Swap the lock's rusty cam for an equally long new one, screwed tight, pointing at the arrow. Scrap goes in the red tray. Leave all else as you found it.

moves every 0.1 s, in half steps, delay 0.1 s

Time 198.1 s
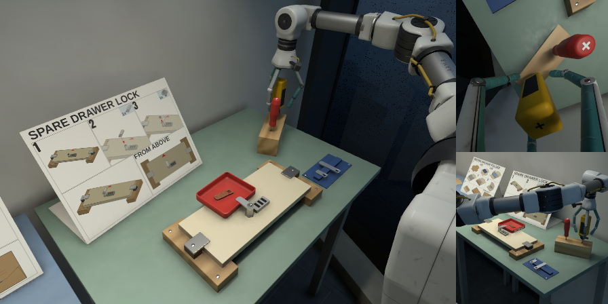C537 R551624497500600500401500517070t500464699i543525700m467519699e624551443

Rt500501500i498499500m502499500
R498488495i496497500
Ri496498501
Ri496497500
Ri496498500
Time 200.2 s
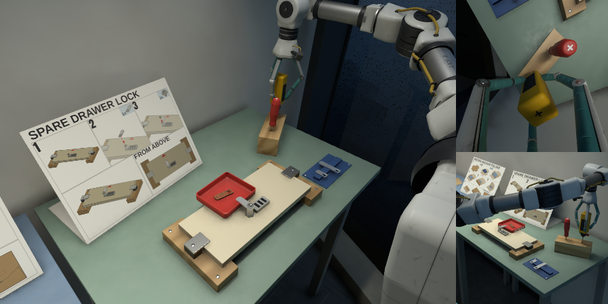C537 R551615497500600500401500517042t500477697i527514699m476515699e623547442

R508396492499496498500
R526408484499486498500
R549428476502474499500t500539484i442472469
R571450462500460500500
R580460449500448500500
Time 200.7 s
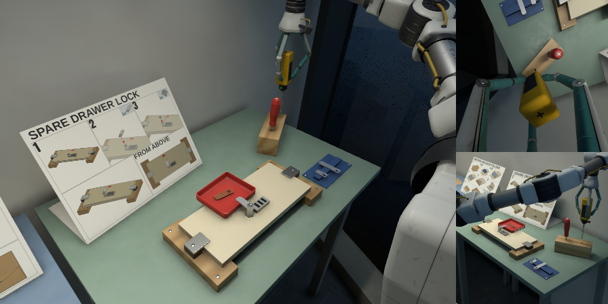C537 R555596495500600500400500510042t500477697i526515699m476515699e624540440

R562470433500442500500
R530476419499440498500e558504483
R488484400499438498500
R457488383499434498500
R440492369497432499500
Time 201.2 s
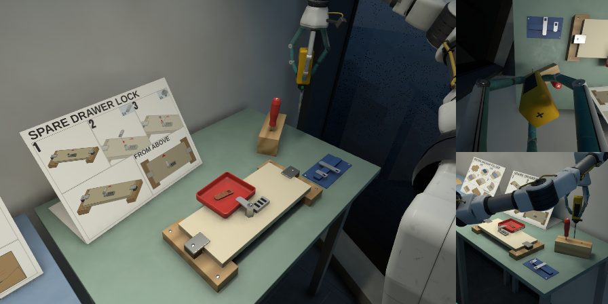C537 R565590481500600501406500467042t500477697i526515699m475515699e639541436

R433492364497430499500i442472469m556467468
R431492364498430501500e478484501
R431492364498430501500
R433494364498430501500
R433494364498430501500
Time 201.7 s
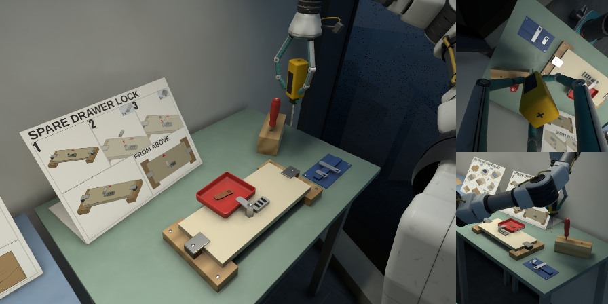C537 R551589452500600501436501423042t500477697i526516699m475515699e636538436

R431494364498430501500
R431494364498430501500t500538485i441472469m556468468e437474502
R433494364498430501500e431470498
R433494364498430501500e424472497
R433494364497430499500e414474494
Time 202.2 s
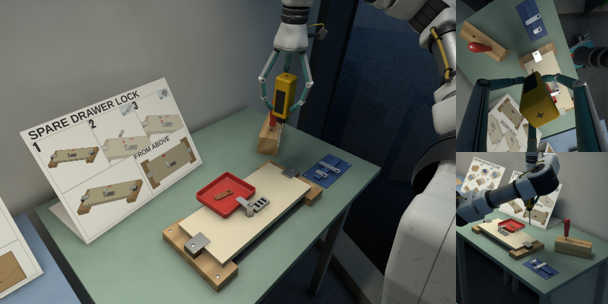C537 R536589422500600501485501401042t500477697i525516699m475515699e622531436

R432494366497430499500e408476490
R434494372498434501500e407480487
R442494379498438501500e412484484
R452498401498450501500e425488485
R463506422498460501500t500537485i441473468
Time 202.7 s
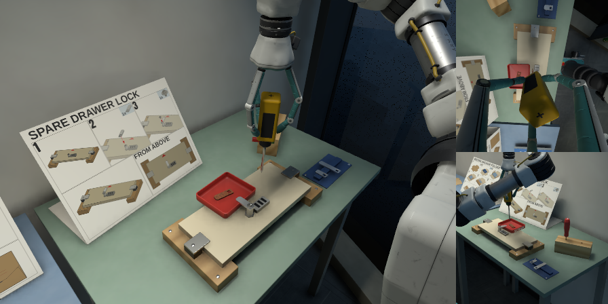C537 R521589393501600501537500407042t500477697i525516699m475515699e600525433

R475520448498472501500
R485532465498482501500
R492538482t500537486m558469468
R498536490
R500522496
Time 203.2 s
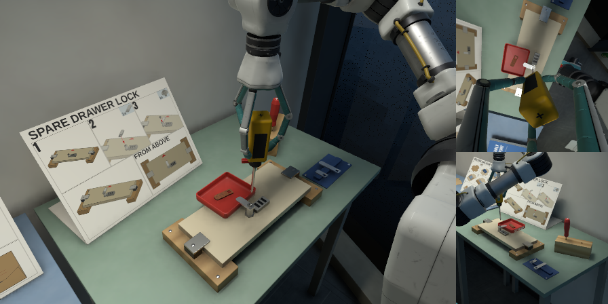C537 R516594382501600500556500417042t500477697i525517699m474515699e589525431

R500508496
Rm558470467
hold
hold
R501496497500484500500
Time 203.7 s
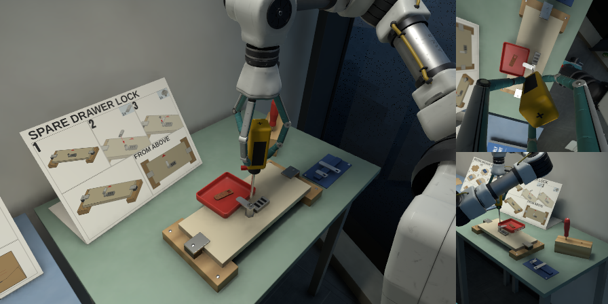C537 R516597382500600500556500417042t500477697i525517699m475515699e589526432

R500498496500466500500
R500498496499444498500
R500500496499428498500t500536487i442472468m558470467
R500500496499416498500e489524509
R499502494499410498500
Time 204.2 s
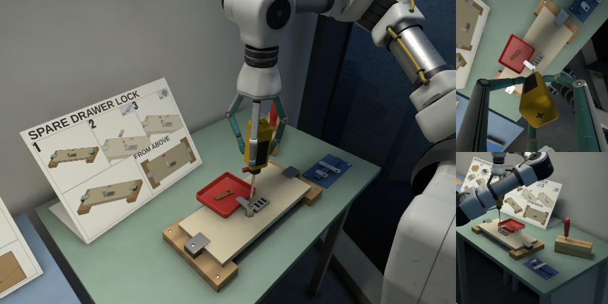C537 R516598381501600499581499442042t500477697i525517699m475515699e587529433

R499500494498410496500
R499500494498410496500
R499500494498410496500
R501500493497414497500e486528508
R501500493497424497500t499535487m559471466
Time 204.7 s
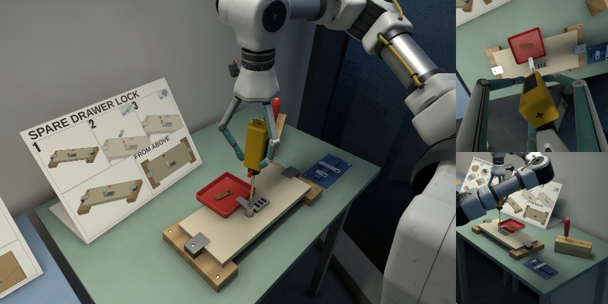C537 R516599381504600500600496507042t500477697i525516699m475515699e583535435

R500500496497436499500
R500500496499452498500
R500498496499466498500
hold
R501496497500492500500
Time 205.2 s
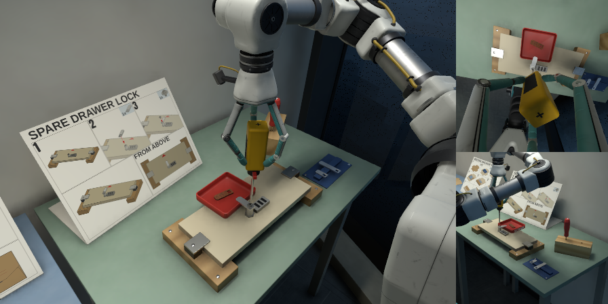C537 R516599380506600500588495547042t500477697i526516699m475516699e580539435

hold
Rt499534488i441473468
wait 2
R500502496
R500508496
R500510496
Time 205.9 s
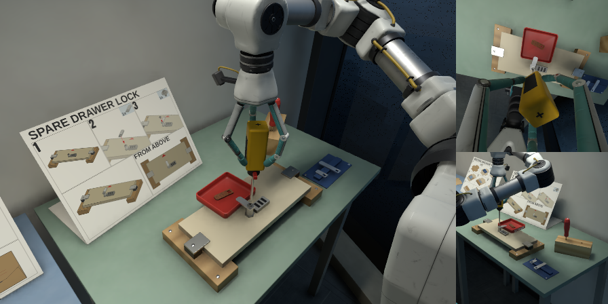C537 R516600380506600500587495549042t500477697i525516699m475516699e580540436

R501510497
R501506497
R501506497
R500504496e505500502
R500506496t499533489i440474468
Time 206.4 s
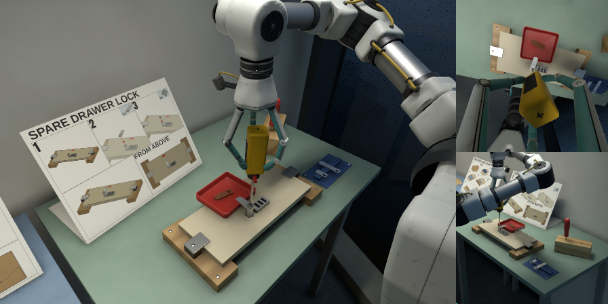C537 R516602380505600500587495549042t500477697i525516699m475516699e580541436

hold
hold
hold
hold
R499506498
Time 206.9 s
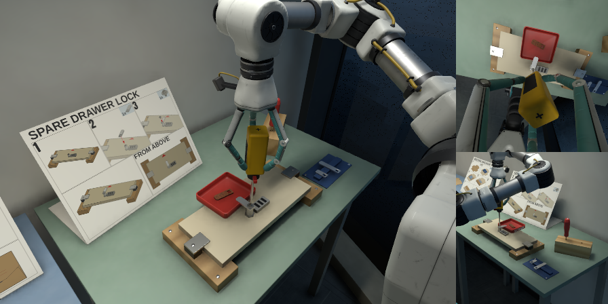C537 R516602380505600500587495549042t500477697i525516699m475516699e580540436

hold
hold
hold
R501506497
hold
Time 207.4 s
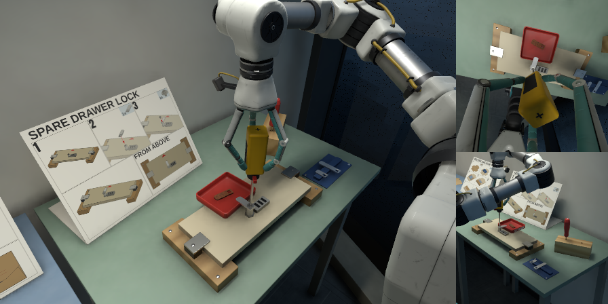C537 R516602380505600500587495549042t500477697i525516699m475516699e580540436

Rt499532489m559470465
hold
hold
R501506497
hold
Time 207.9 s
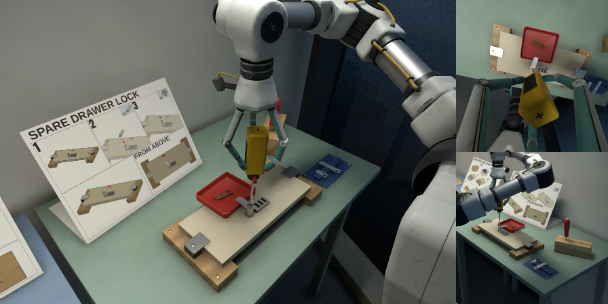C537 R516602380505600500587495549042t500477697i525516699m475516699e580540436

hold
R499508498
Rt499531490i440475468m559471465
hold
hold
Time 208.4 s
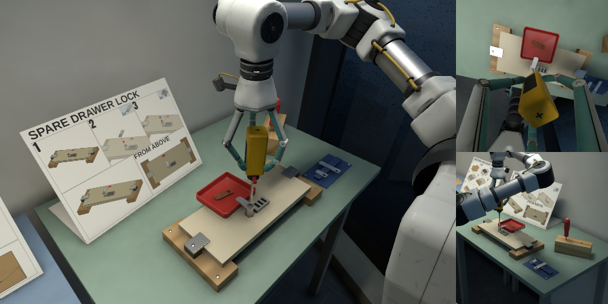C537 R516603380505600500587495549042t500477697i525516699m475516699e580540436

hold
hold
hold
hold
hold
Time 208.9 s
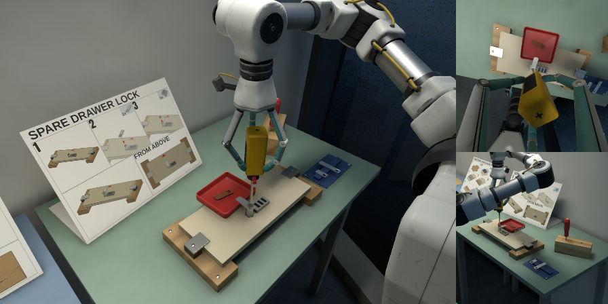C537 R516603380505600500587495549042t500477698i525516699m475516699e580540436

R501506497
hold
hold
hold
R501506497
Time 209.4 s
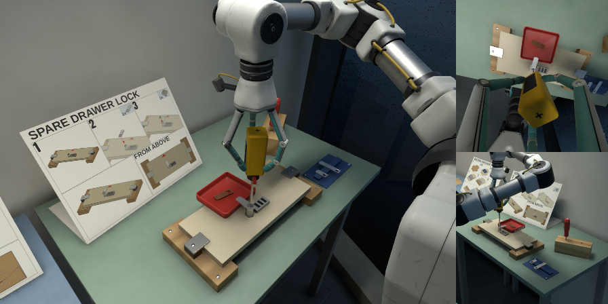C537 R516603380505600500587495549042t500477698i525516699m475516699e580541436

hold
hold
hold
hold
hold
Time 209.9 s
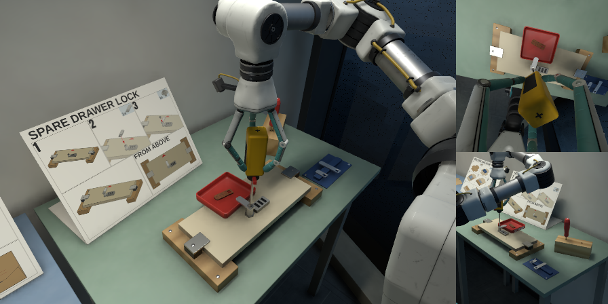C537 R516603380505600500587495549042t500477698i525516699m475516699e580541436

hold
hold
hold
hold
hold
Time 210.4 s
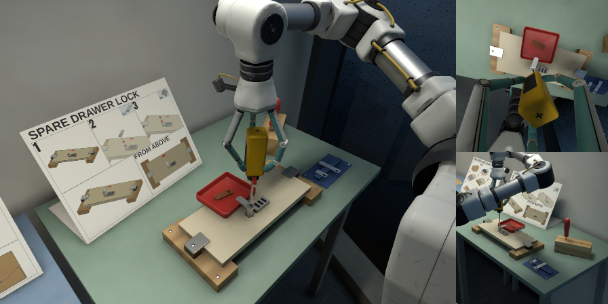C537 R516603380505600500587495549042t500477698i525516699m475516699e580541436

hold
hold
hold
hold
hold
